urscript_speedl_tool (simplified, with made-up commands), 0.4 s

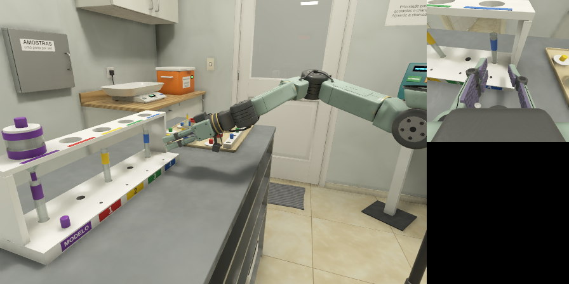R -127 253 768, -89 41 19, 20 0 98, 42. Base. Camera 343, 1 32 95, 100 -2 0

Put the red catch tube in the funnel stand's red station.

speedl(in_tool([-0.036, 0.177, -0.152, -0.14, 0.01, 0.07]), a=5)
rq_move(166)
set_base([0.000, 0.000, 0.000])
